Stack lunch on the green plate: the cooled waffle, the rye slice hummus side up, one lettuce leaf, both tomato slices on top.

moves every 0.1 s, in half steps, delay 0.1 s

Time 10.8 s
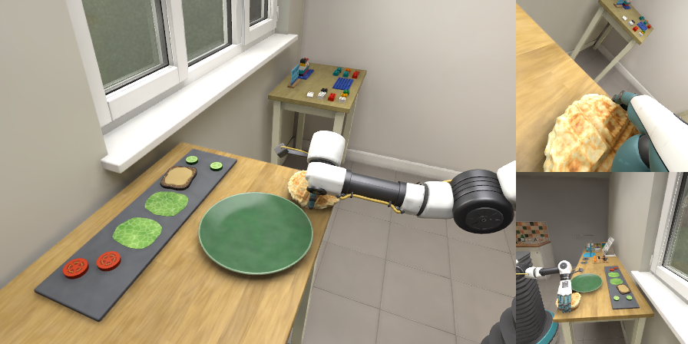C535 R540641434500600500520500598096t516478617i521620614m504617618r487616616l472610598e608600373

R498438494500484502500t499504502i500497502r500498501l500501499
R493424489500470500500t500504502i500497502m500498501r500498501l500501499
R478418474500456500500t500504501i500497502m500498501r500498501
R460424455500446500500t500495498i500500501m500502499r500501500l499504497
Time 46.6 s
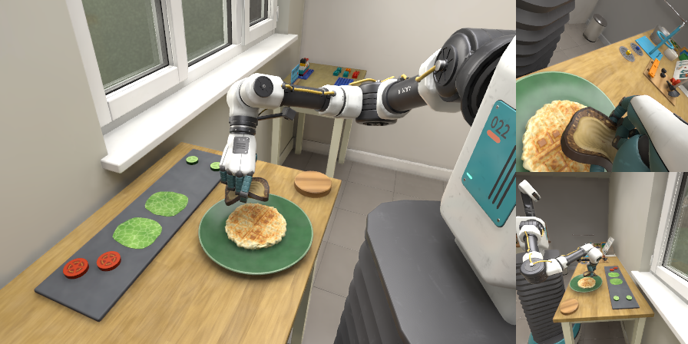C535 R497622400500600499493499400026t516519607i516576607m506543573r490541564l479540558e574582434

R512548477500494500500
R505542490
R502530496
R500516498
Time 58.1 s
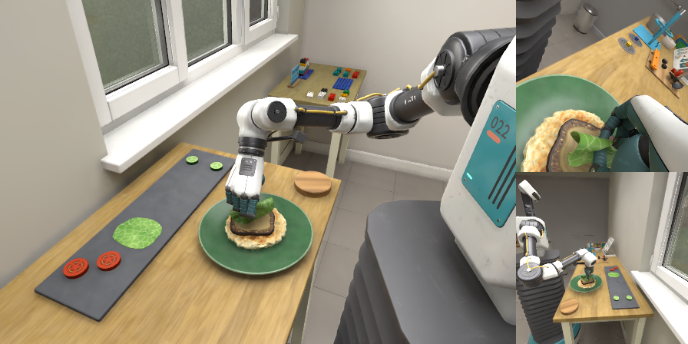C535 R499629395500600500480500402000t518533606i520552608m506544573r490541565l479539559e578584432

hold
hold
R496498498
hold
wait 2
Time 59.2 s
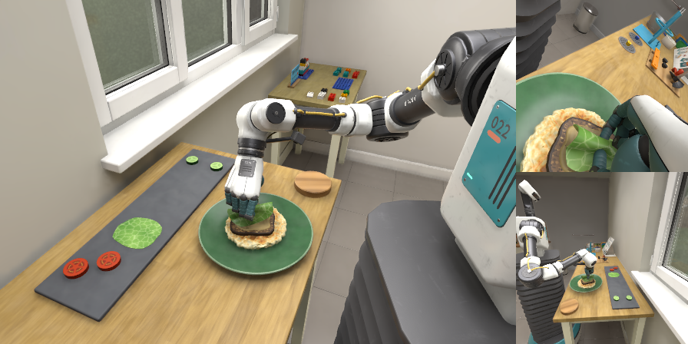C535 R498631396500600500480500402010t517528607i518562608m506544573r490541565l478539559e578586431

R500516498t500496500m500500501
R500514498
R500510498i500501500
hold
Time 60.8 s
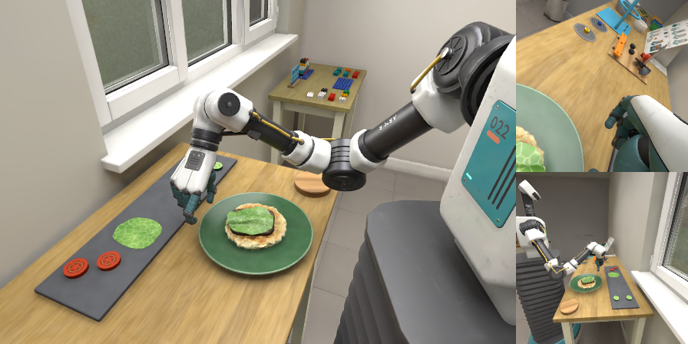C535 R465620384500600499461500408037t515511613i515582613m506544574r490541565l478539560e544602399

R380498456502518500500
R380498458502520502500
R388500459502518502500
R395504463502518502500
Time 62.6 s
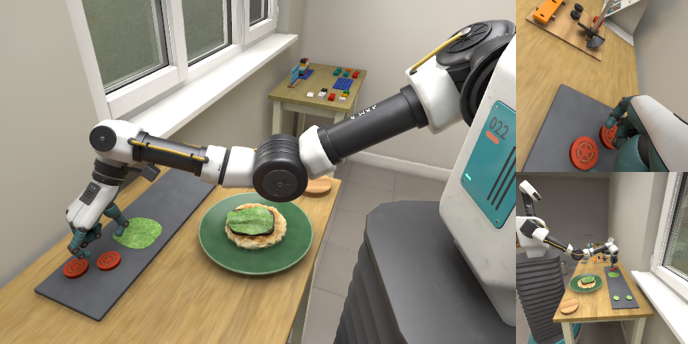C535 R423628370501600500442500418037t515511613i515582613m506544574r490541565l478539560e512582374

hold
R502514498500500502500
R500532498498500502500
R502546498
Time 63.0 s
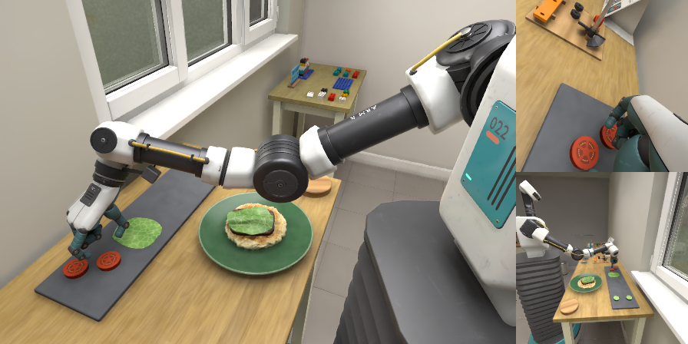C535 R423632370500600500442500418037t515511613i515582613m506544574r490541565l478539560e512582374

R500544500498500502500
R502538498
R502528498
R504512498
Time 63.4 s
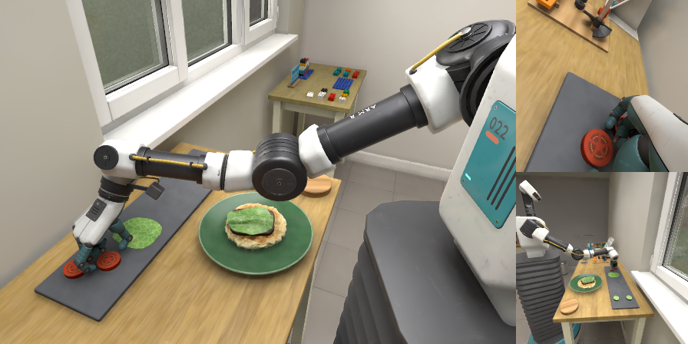C535 R423641370499600499442498418037t515511612i515582613m506544574r490541566l478539560e511582374

hold
R504500498
hold
hold
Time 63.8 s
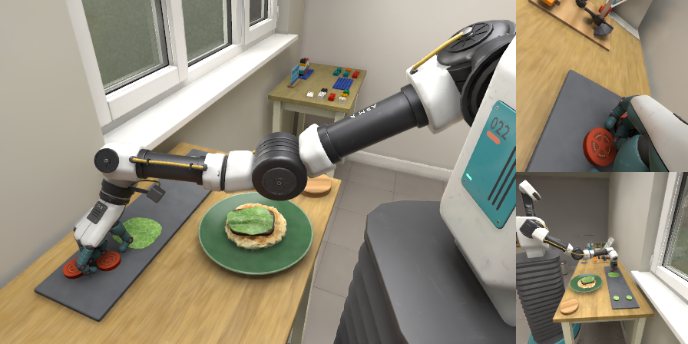C535 R423641370499600499442499418036t515511612i515582613m506544574r490541566l478539560e511581374

R504504498t501506494i501495494
R504508498
R504510498
R502504498t501502499i500501500
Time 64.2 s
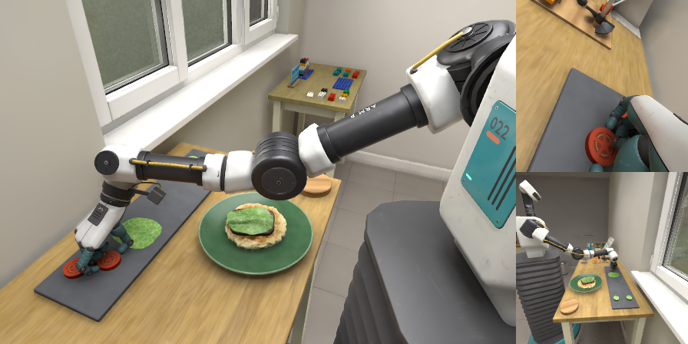C535 R423642370499600499442499418028t516517606i516577608m506544574r490541566l478539560e511581374

Rt500503500i500497500m500500499l501500499
Rt501504500i501495499m500500497r500500497l501500497
hold
Rt501504499i501496499m500500497r500500497
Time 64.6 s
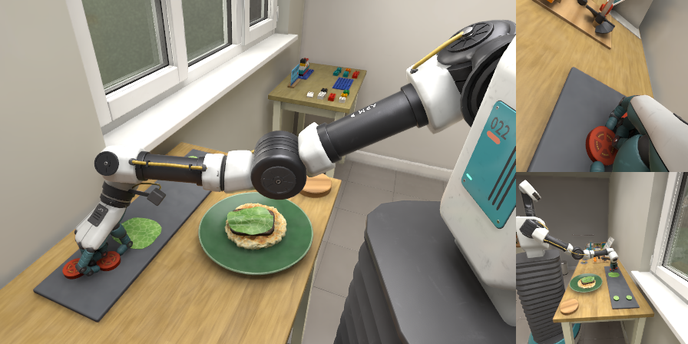C535 R423642370499600499442498418026t516518606i516576607m506544573r490541564l479539558e511581374

Rm500500497r500500497l501500498
Rm500500497l501501498
Rm500500497r500500497l500501498
R504492498t500502500m500500497r500501498l500501498
R504476498i500498500
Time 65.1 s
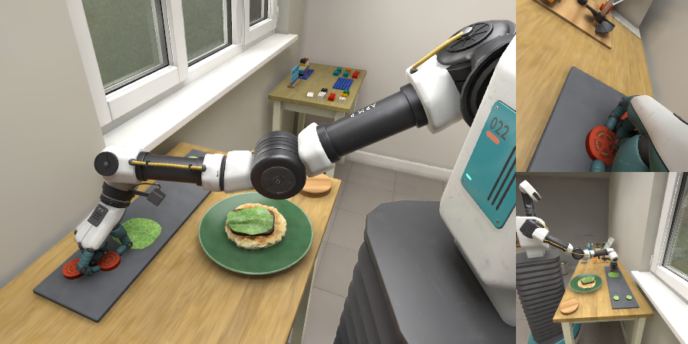C535 R423642370499600499442498418025t516520606i517575607m506544568r490541560l479540554e511581374

R506454500500498500500t500501500r500501500
R508436501500494500500m500500501r500500501l500500501
R525426506500492500500i500499500m500500502r500500502
R549426516500488500500m500500503l500499502
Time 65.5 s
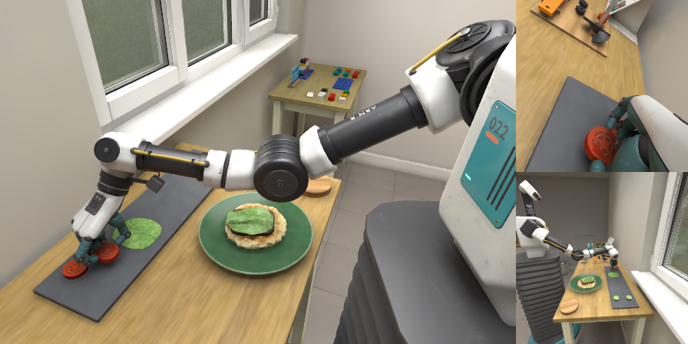C535 R425631370499600499445498417025t516520606i516575607m506544567r490541560l478540554e513584375

R574442526500486500500t500501500m500500503r500500502l501499502
R589460535500484498500t499500500l501499502
R597480536500484498500m500500502r500499502
R599490538500484498500l500500501
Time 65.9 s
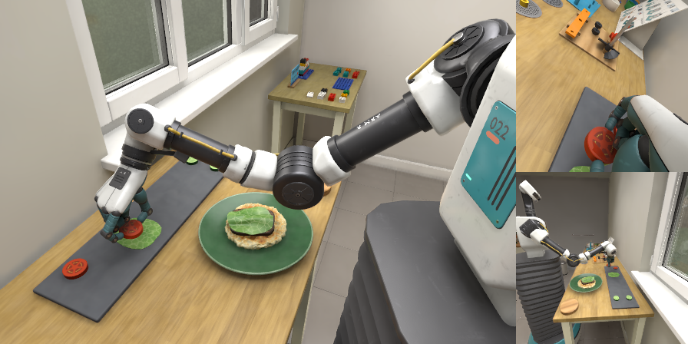C535 R441623377499600499454499411025t516519606i516575608m506544570r490541562l479539557e525595383

R601496538500484498500
R601498538500484498500t501501500m500500501
R601498538500484498500
R601498538500484498500
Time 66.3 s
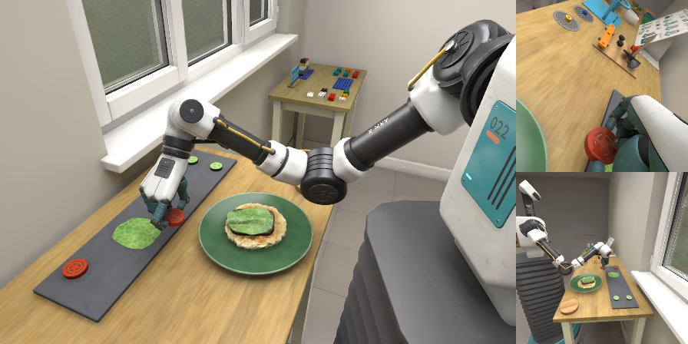C535 R462623385499600500464499407025t516519607i516575608m506544572r490540563l479539557e541601398

R601500538500484498500
R601502538500486498500
R593508534500486498500
R583516529500486498500
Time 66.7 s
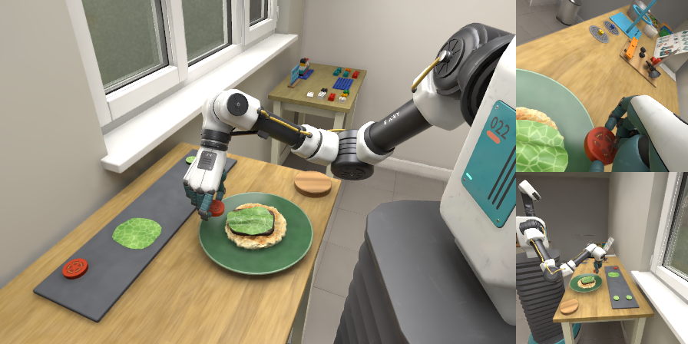C535 R480623392500600500473500404026t516519607i516575608m506544572r490540563l479539557e556599413

R562528521500488500500
R541538515
R523542506500496498500
R508536501500498498500
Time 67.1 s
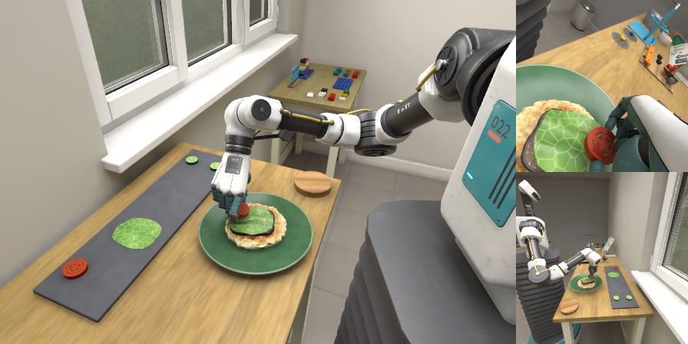C535 R492631397500600500480500402026t517519607i516575608m506544572r490540563l479539557e572592425

R500524498
hold
hold
hold
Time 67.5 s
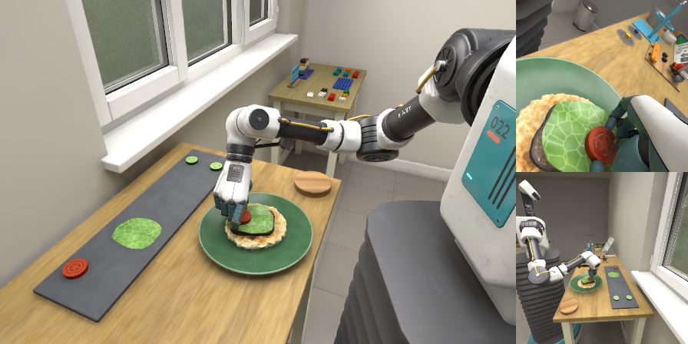C535 R492635397500600500480500402026t517519607i516575608m506544572r490540563l479539557e572594423

R500498498
hold
R500494498t499500500i500499500
R500488498t499497503i499502503m500500501r500500501l500500501
R500488498t499494504i499506505m500500502r500500502l500500502
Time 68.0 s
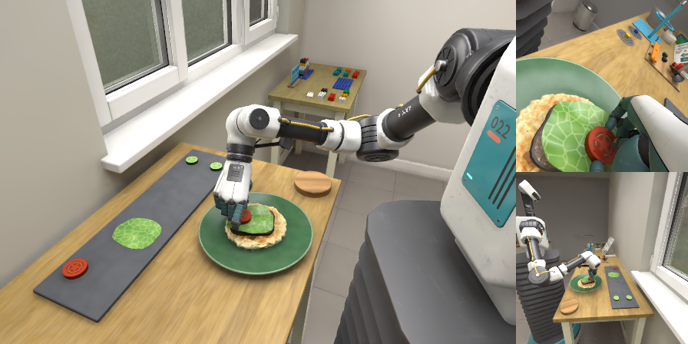C535 R492634397500600500480500402027t516518607i516576608m506544572r490540563l478539557e572594424

R500492498t499494504i499506505m500500502
Rt499495503r500500502
hold
hold
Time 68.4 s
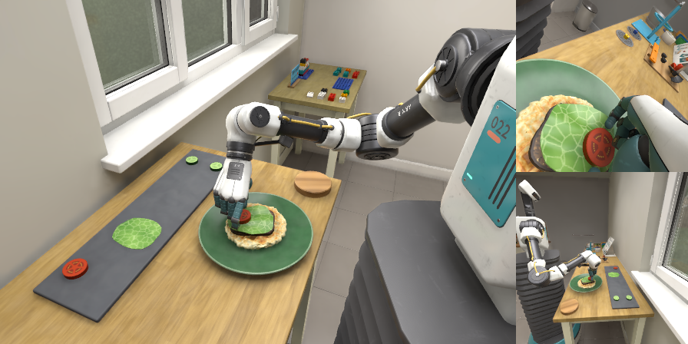C535 R492633397500600500480500402037t515511612i515582613m506544574r490540566l478539559e572594424

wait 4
R500498496
hold
hold
hold
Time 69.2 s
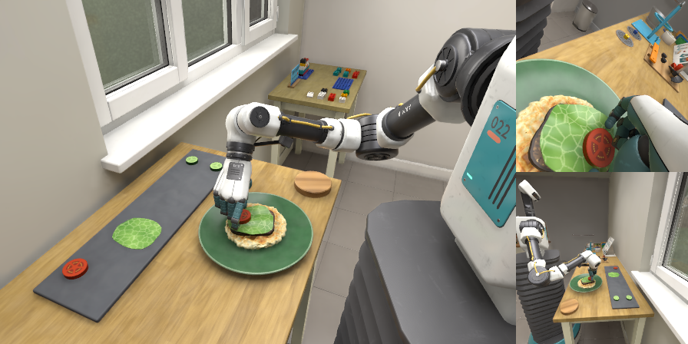C535 R492633397500600500480500402037t515511612i515582613m506544574r490540566l478539559e572594424

R498478498
R494458497500502500500
R477444490500512500500
R454444480500524500500
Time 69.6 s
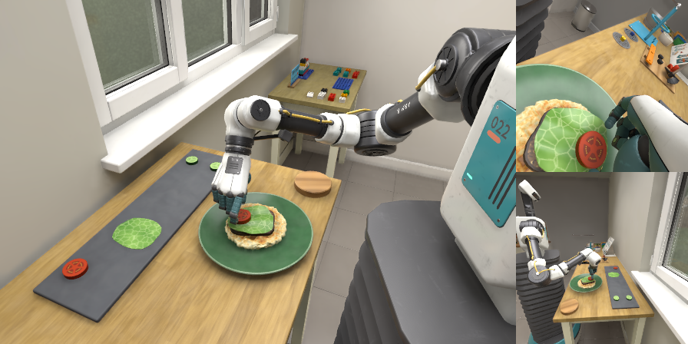C535 R490627396500600500477500403037t515511612i515582613m506544574r490540566l478539559e570591426

R421454468500536500500
R398472458500542500500
R386486451500546500500
R381494450500548500500
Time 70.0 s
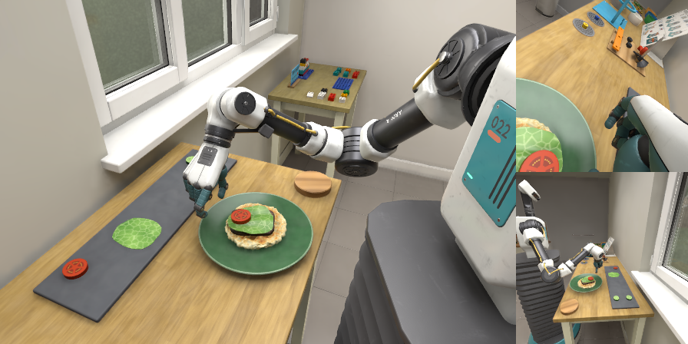C535 R471620389500600499451500413037t515511612i515582613m506544574r490540566l478539559e553601408

R384498451502548500500
R384498453502548502500
R384498453502548502500
R386498453502548502500
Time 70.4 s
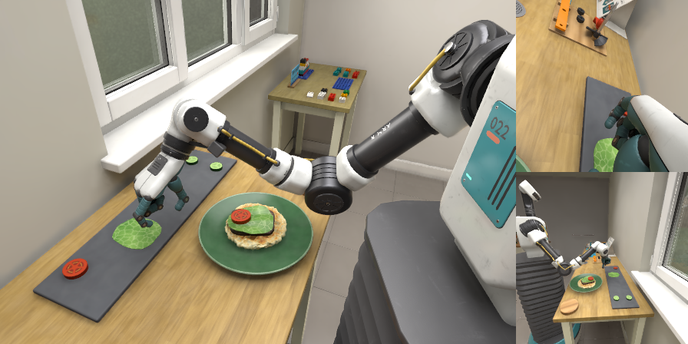C535 R446620380501600499424500435037t515511612i515582613m506544574r490540566l478539559e534602383

R386498453502548502500
R386500453502546502500
R394502457504544502500
R404504460504540502500
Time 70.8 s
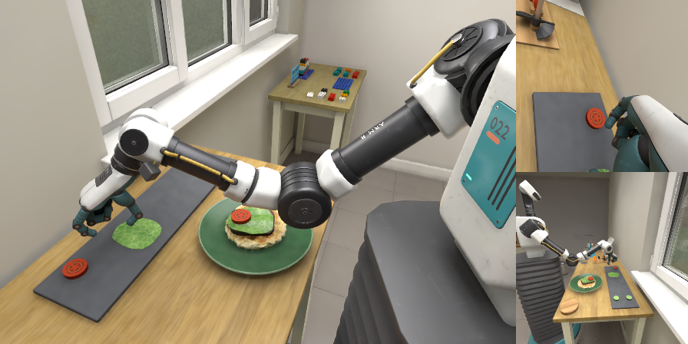C535 R423620371501600499407501462037t515511612i515582613m506544574r490540566l478539559e519592367

R417512465502534502500
R433522471502528502500
R458532483
R481536492502506504500
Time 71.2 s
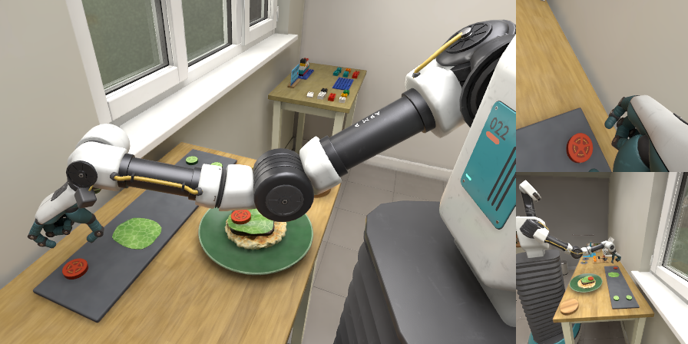C535 R409625365501600500402501481037t515511612i515582613m506544574r490540566l478539559e510580361

R496526496
hold
hold
R504498498500500500500
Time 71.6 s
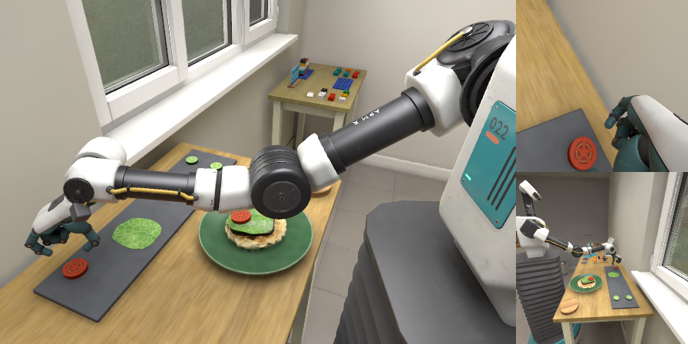C535 R408628365500600500402500481037t515511612i515582613m506544574r490540566l478539559e510580360

hold
R502508498
R502524498
R502536498500500502500
R502544498498500504500
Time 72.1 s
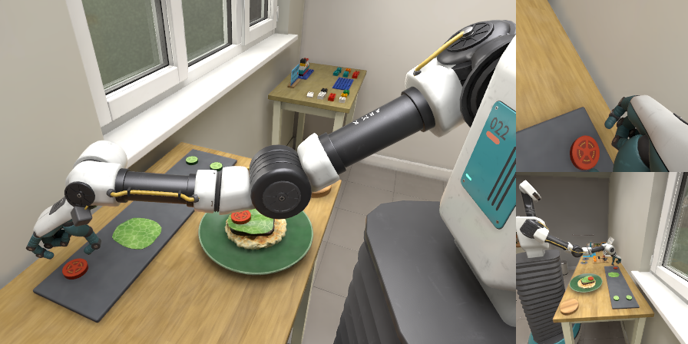C535 R408632364500600500402500481037t515511612i515582613m506544574r490540566l478539559e510580361

R502542498
R504534500
R502518500
hold
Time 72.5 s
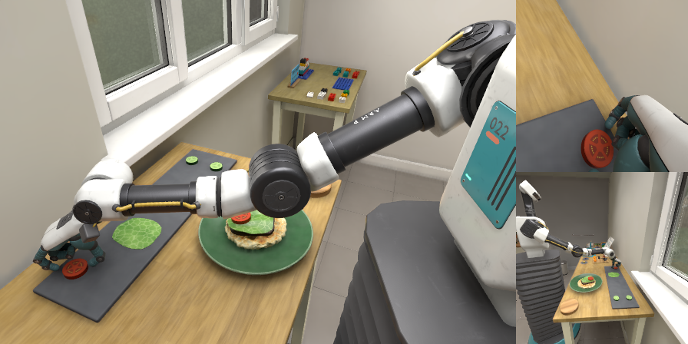C535 R408641364499600499402498481037t515511612i515582613m506544574r490540566l478539559e510579361

R504500498
hold
Rt501500501
Rt502505495i501495494
R504504498
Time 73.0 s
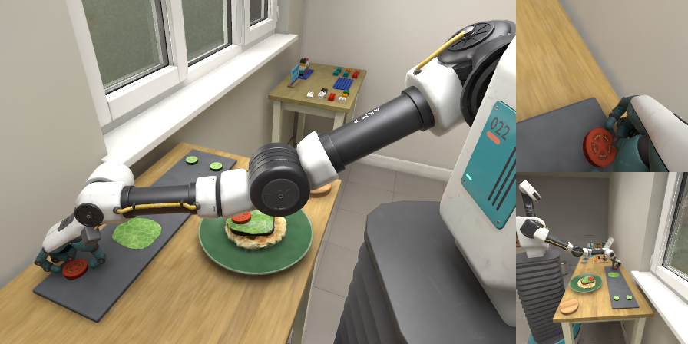C535 R407641364498600499402498481036t515512612i515582613m506544574r490540566l478539559e510579361

R502508498t501505495
R502506498t500504498i500497499
R502502498i500498499r500500499
R504502498t500504499i501496499m500500497r500500497l501500497
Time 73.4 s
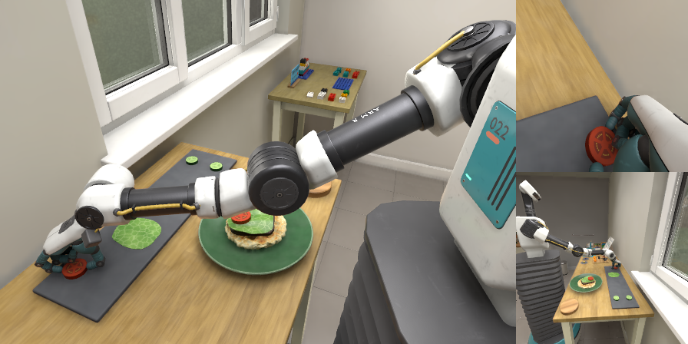C535 R407642364498600499402498481028t516517606i516576608m506544574r490540566l478539559e509579361

Rt500504499i500496499
Rm500500497r500500497
Rt500503500i500496500m500500497r500500497l500500498
Rm500500497l500500498
